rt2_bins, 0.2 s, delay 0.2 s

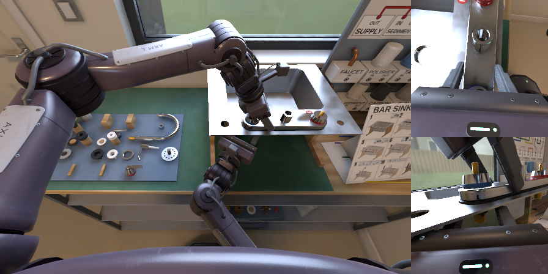R 509 -150 201, 81 -55 20, -57 -82 0, 55. L 501 -193 240, 0 -57 -82, -100 -1 0, 57. Base. Head 0 53. Camera 130 0 645, 60 0 -80, 0 -100 0

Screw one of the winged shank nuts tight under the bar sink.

0 128 128 127 128 128 128 142 128 128 128 128 128 128 147 128 128 128 128 128
